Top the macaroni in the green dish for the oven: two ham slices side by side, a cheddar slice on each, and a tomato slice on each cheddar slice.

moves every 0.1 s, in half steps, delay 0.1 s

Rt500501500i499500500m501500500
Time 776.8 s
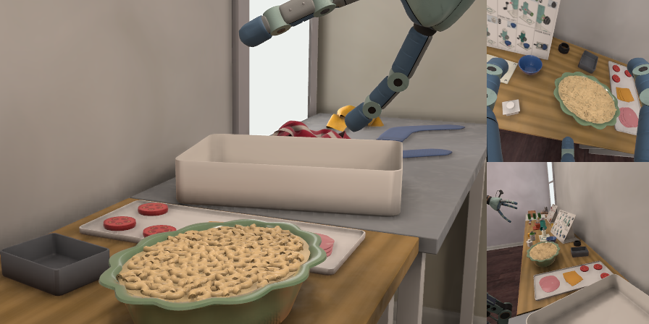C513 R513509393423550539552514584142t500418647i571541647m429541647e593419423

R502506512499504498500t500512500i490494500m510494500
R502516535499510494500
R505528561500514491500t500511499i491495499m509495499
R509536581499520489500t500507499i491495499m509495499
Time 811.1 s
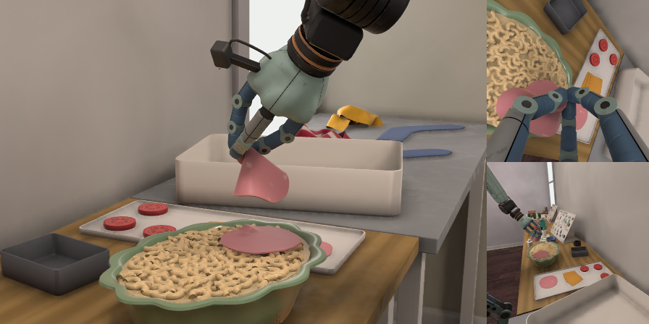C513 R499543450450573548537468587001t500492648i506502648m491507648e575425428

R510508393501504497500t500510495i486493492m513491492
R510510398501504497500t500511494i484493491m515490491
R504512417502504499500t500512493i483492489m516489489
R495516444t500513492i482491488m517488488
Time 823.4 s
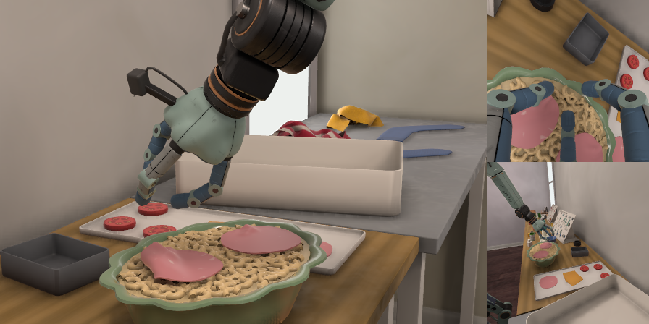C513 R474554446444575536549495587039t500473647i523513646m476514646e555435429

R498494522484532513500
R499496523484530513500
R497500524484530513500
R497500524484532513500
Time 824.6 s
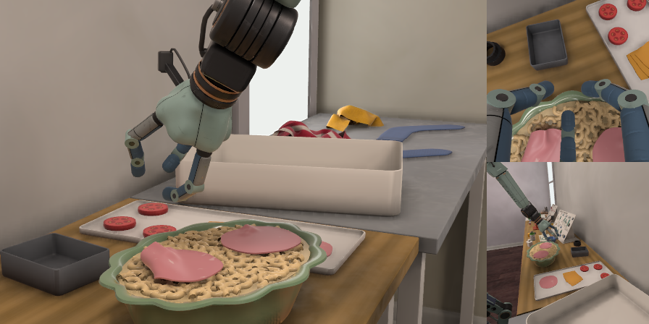C513 R472554462452576544588539528039t500473647i523513646m476514646e553437433

R499504523484532513500
R499504523484532513500
R499504523484532513500
R501504524484532513500
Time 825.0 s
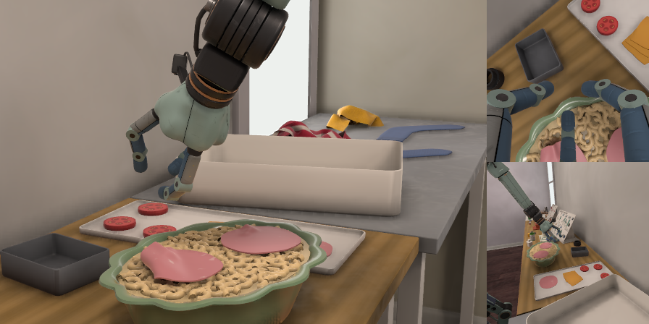C513 R472555467455577545587549501039t500473647i523513646m476514646e552438435

R500504522486532512500
R499504521487530514500
R500504518488530515500
R501504520489532517500
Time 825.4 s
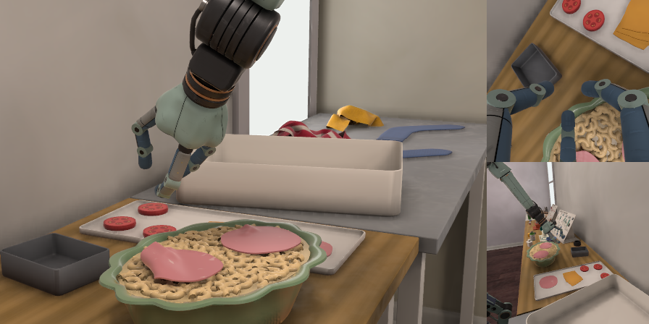C513 R472556472458578547579557476039t500473647i523513646m476514646e551440437

R501504520490532516500
R500504518490532516500
R502504517488532515500
R502504517488532515500
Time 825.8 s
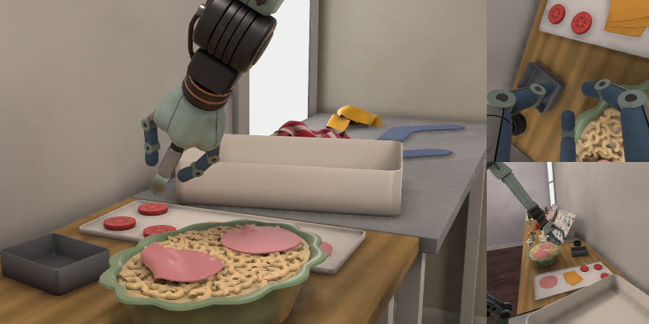C513 R472557476460577550563562453039t500473647i523513646m476514646e550441438

R502504517489532517500
R503506519490532516500
R503504519490532516500
R500504518488532515500
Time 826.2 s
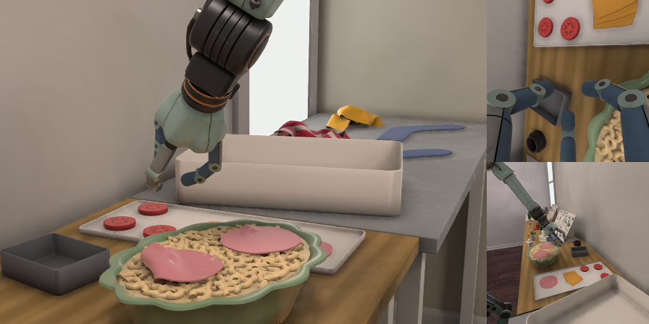C513 R473558480463577552541564435039t500473647i523513646m476514646e548442439

R503504519488532515500
R504504516490530514500
R501504511494518510500
R500502504
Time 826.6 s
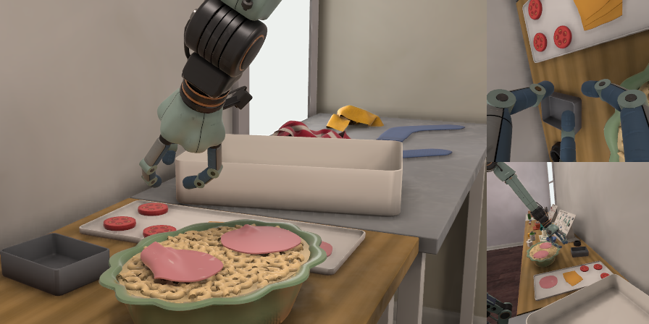C513 R473559483466578553518561423039t500473647i523513646m476514646e548443441

hold
R500498500500500500500
hold
hold
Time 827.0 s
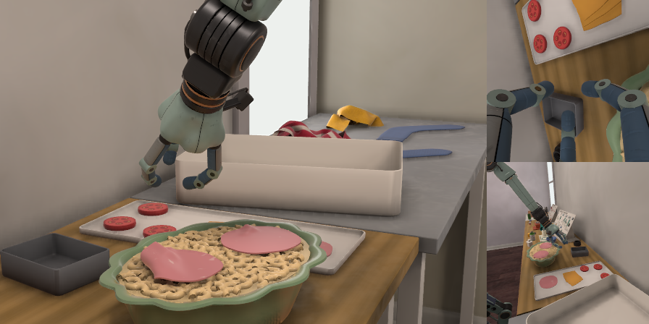C513 R473559484466578553517561422039t500473647i523513646m476514646e547443441

R501502506497514506500
R503504514491528514500
R503506519488532515500
R503506519488532515500
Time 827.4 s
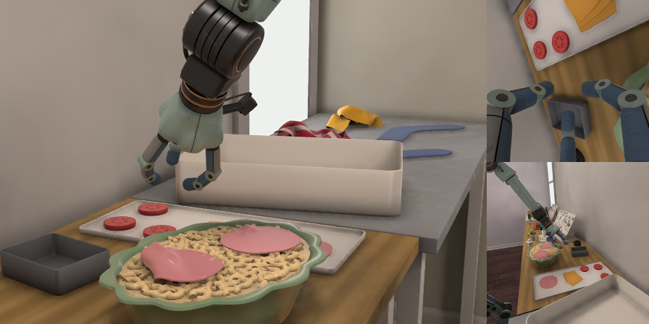C513 R474560486468578554503558418039t500473647i523513646m476514646e547444441

R505504518489532517500
R505504518489532517500
R503504519489532517500
R503506519490532514500
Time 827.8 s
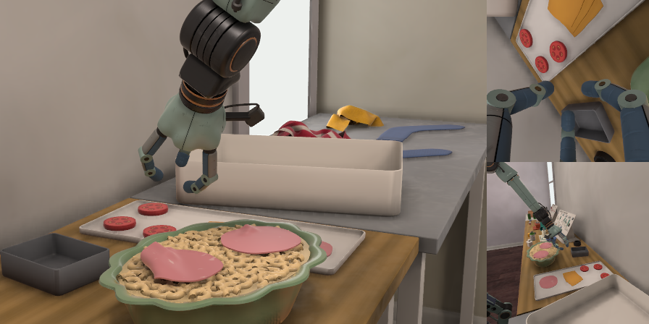C513 R475561490471579554476549416039t500473647i523513646m476514646e546445443

R505506518490532514500
R504504516489532517500
R505504518489532517500
R505506518490532516500
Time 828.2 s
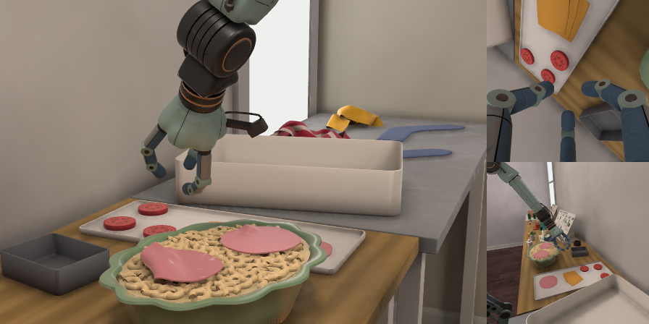C513 R475562493475581553451537421039t500473647i523513646m476514646e546446445

R504506516490532516500
R504504516493532517500
R505504518493532517500
R507506517493532517500
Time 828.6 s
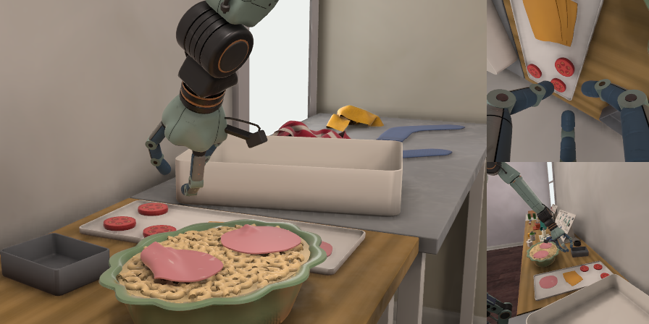C513 R476563497477581554429524434039t500473647i523513646m476514646e545447447

R506506515495532516500
R503504514495534516500
R503504514493534517500
R506506515493532517500
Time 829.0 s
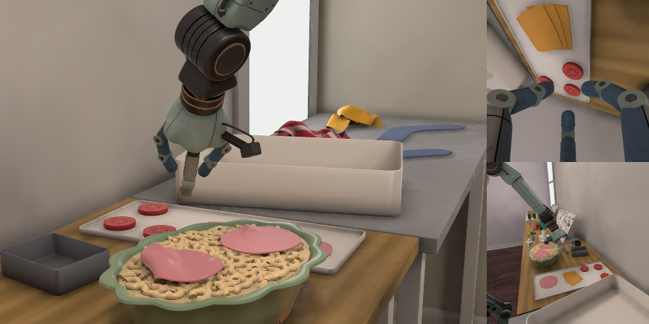C513 R477564501481581555412511453039t500473647i523513646m476514646e544449449

R507506517495532516500
R507506517495534516500
R506506515495534516500
R506504515493532517500
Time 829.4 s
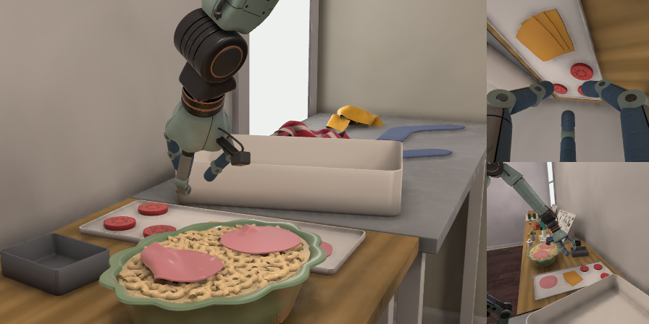C513 R479565504484582555403498476039t500473647i523513646m476514646e543450450

R506504515493532517500
R506506515495534516500
R506506515495534516500
R506506515493532517500
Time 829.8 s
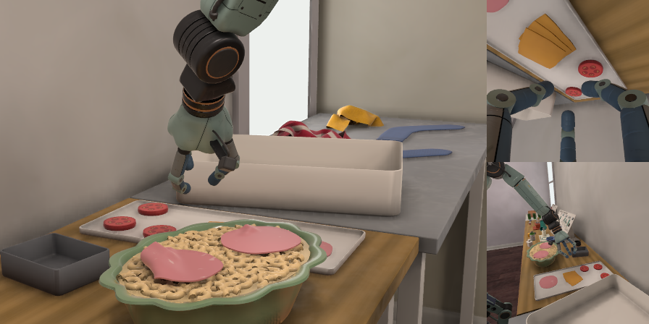C513 R480566507488583555401485501039t500473647i523513646m476514646e543452452

R507506517493532517500
R506506515495534516500
R506504515496534518500
R506504515494532519500
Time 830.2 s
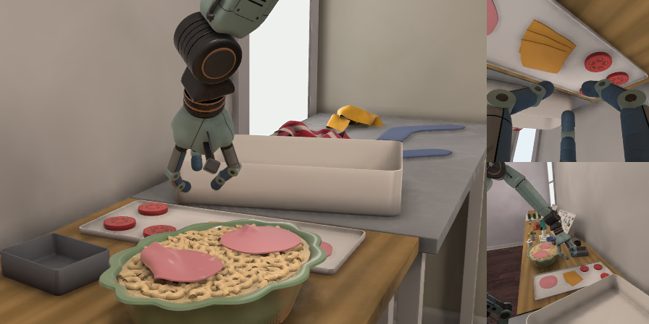C513 R481568511490584554407473526039t500473647i523513646m476514646e542453454

R508506516493532517500
R507506514495532516500
R507506514495534516500
R506506515493534517500
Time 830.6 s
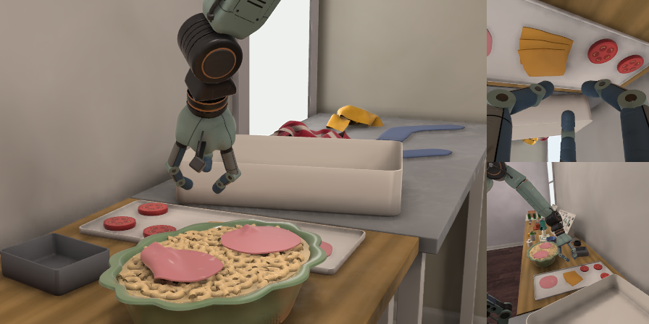C513 R483569514492585552421463549039t500473647i523513646m476514646e543454456

R506506515493532517500
R507506514495532516500
R507506514497534515500
R506506512497534515500
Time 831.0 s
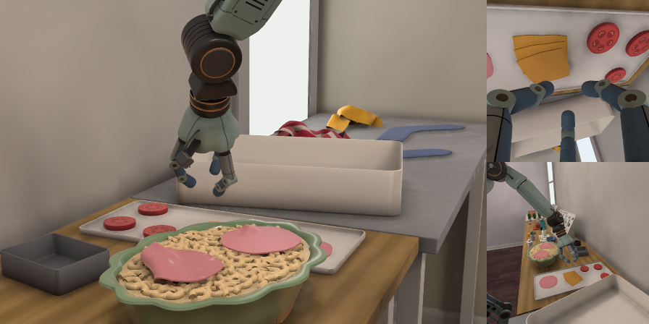C513 R484570517494587549441457568039t500473647i523513646m476514646e543455459

R506504512498534514500
R506504512498534514500
R506506512498534514500
R505506513499534516500
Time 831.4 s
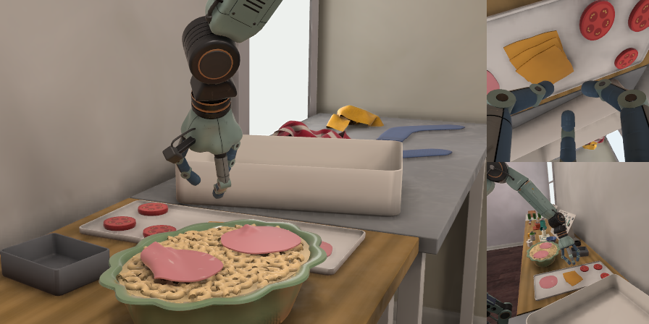C513 R486571520497587549465453581039t500473647i523513646m476514646e542457460

R505506513499534516500
R506506512497534515500
R508504511497534515500
R506504512498532514500
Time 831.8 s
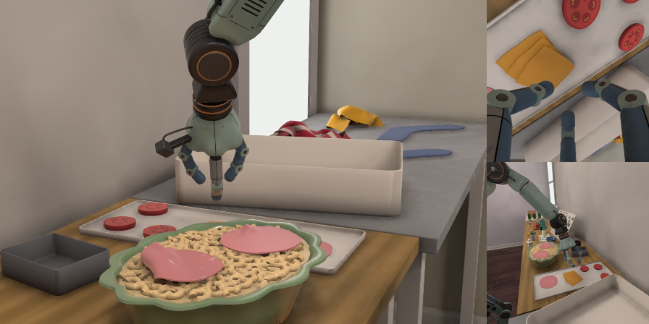C513 R487573523499588548493453588039t500473647i523513646m476514646e542458462

R504504507499520507500
R501502502
hold
hold
